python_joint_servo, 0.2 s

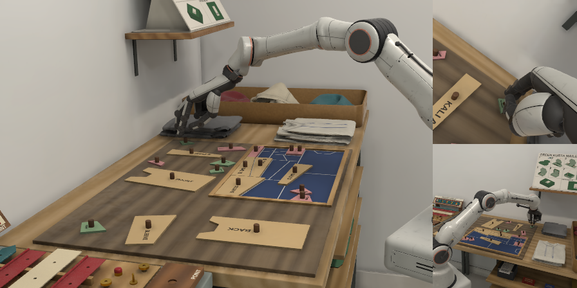R joints 6 46 57 14 53 -58, 869 13 47, 3 3 -100, 91 41 4, 22, tips 33 104 147, 30 146 178, 6 149 178, -14 57 94, -30 56 85. Torso joints 347. Base. Camera -323 1276 503, 65 -71 -27, -75 -66 -3
arm.servo_j([0.101, 0.795, 1.003, 0.238, 0.917, -1.006])
arm.gripper.move(0.022)
arm.move_thumb(0.033, 0.104, 0.147)
arm.move_index(0.030, 0.146, 0.178)
arm.move_middle(0.006, 0.149, 0.178)
arm.move_ring(-0.014, 0.057, 0.094)
arm.move_little(-0.030, 0.056, 0.085)
torso.move(0.347)
base.move(0.000, 0.000, 0.000)

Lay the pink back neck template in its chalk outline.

arm.servo_j([0.101, 0.800, 1.021, 0.257, 0.890, -1.014])
arm.gripper.move(0.024)
arm.move_index(0.030, 0.148, 0.177)
arm.move_ring(-0.014, 0.057, 0.093)
